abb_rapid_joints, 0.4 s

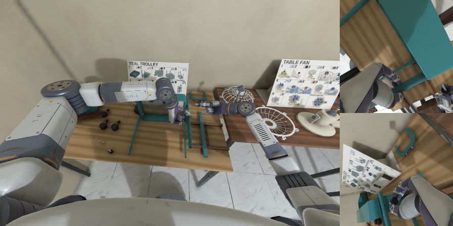R joints 27 36 -23 90 90 -56 76, 604 -133 158, 1 100 0, 71 -1 -71, 14, tips 15 32 124, 23 61 125, 6 61 125, -10 43 56, -22 42 51. L joints 82 27 -91 103 -94 66 -8, 498 -52 158, 9 -84 -53, 8 -52 85, 16, tips 16 -29 124, 23 -59 126, 7 -61 126, -10 -43 56, -22 -42 51. Torso joints 630. Base. Head 5 49. Camera 128 6 618, 65 5 -76, 8 -100 0
T_ROB_R: MoveAbsJ [27.2,35.7,-23.2,89.9,89.5,-55.8,75.9], vmax, fine, tool0;
T_ROB_R: g_MoveTo 14.0;
T_ROB_R: Set_thumb [15.2,32.1,124.2];
T_ROB_R: Set_index [23.0,60.9,125.0];
T_ROB_R: Set_middle [6.3,61.3,124.9];
T_ROB_R: Set_ring [-10.5,42.5,55.9];
T_ROB_R: Set_little [-21.9,41.5,50.9];
T_ROB_L: MoveAbsJ [82.3,27.0,-90.9,103.0,-93.7,66.5,-7.8], vmax, fine, tool0;
T_ROB_L: g_MoveTo 16.0;
T_ROB_L: Set_thumb [15.5,-29.2,124.1];
T_ROB_L: Set_index [23.2,-59.5,126.2];
T_ROB_L: Set_middle [7.0,-60.8,125.9];
T_ROB_L: Set_ring [-10.0,-43.4,55.6];
T_ROB_L: Set_little [-22.0,-41.6,50.6];
Set_torso [629.6];
Set_base [0.0,0.0,0.0];
Set_head [4.7,49.2];

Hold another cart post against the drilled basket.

T_ROB_R: MoveAbsJ [27.5,34.1,-24.5,90.8,87.5,-54.5,78.1], vmax, fine, tool0;
T_ROB_R: g_MoveTo 0.4;
T_ROB_R: Set_thumb [15.9,44.0,120.5];
T_ROB_R: Set_index [21.9,54.7,123.0];
T_ROB_R: Set_middle [5.8,56.2,122.9];
T_ROB_R: Set_ring [-10.2,42.4,56.0];
T_ROB_R: Set_little [-21.1,40.7,51.6];
T_ROB_L: MoveAbsJ [75.8,33.1,-87.6,105.3,-92.9,56.0,-13.7], vmax, fine, tool0;
T_ROB_L: g_MoveTo 1.0;
T_ROB_L: Set_thumb [18.2,-41.3,121.0];
T_ROB_L: Set_index [22.7,-52.5,123.5];
T_ROB_L: Set_middle [6.5,-55.1,123.6];
T_ROB_L: Set_ring [-10.1,-43.6,55.5];
T_ROB_L: Set_little [-21.7,-41.6,50.6];
